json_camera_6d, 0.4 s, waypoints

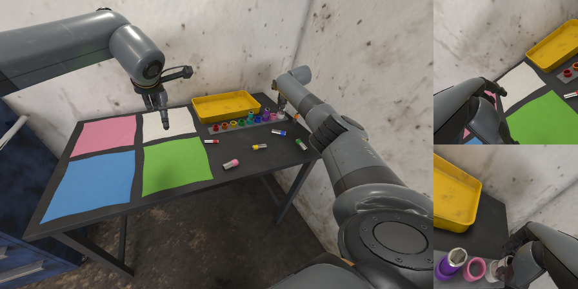R 329 -192 861, 7 73 68, 14 -68 71, 15, tips 17 30 123, 25 59 124, 6 66 125, -14 43 56. L -168 -92 523, 0 74 68, 38 62 -68, 71, tips 17 13 122, 29 -105 124, 6 -44 75, -13 -40 67. Base. Camera 1311, 0 -74 -68
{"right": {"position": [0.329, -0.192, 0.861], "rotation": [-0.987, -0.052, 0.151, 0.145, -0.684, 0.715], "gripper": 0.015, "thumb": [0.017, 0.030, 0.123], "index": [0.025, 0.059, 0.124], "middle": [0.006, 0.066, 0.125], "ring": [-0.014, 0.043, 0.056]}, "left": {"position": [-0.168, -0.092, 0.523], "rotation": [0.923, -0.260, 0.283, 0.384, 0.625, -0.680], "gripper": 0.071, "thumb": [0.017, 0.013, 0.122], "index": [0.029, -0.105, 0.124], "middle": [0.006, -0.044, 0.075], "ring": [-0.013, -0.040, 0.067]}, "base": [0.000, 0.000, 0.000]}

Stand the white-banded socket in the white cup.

{"right": {"position": [0.329, -0.190, 0.862], "rotation": [-0.987, -0.051, 0.151, 0.145, -0.684, 0.715], "gripper": 0.001, "thumb": [0.019, 0.058, 0.111], "index": [0.024, 0.049, 0.120], "middle": [0.006, 0.047, 0.116], "ring": [-0.013, 0.043, 0.056]}, "left": {"position": [-0.169, -0.092, 0.523], "rotation": [0.923, -0.260, 0.283, 0.385, 0.625, -0.679], "gripper": 0.071, "thumb": [0.017, 0.013, 0.122], "index": [0.029, -0.105, 0.123], "middle": [0.006, -0.044, 0.075], "ring": [-0.013, -0.040, 0.067]}, "base": [0.000, 0.000, 0.000]}
